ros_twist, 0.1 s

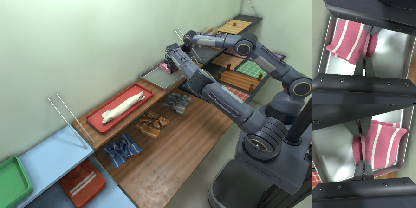R 723 -68 360, 35 -1 -94, 94 2 35, 4. L 722 14 360, 35 -35 -87, -94 -14 -32, 4. Base. Camera 45 778 1013, 56 -47 -69, -71 -70 -10

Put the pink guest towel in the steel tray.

right_twist: {linear: {x: -0.001, y: -0.004, z: 0.011}, angular: {x: 0.00, y: 0.00, z: 0.00}}
right_gripper: {position: 0.001}
left_twist: {linear: {x: -0.008, y: 0.003, z: 0.003}, angular: {x: 0.00, y: 0.00, z: 0.00}}
left_gripper: {position: 0.002}
cmd_vel: {linear: {x: 0.000, y: 0.000}, angular: {z: 0.00}}
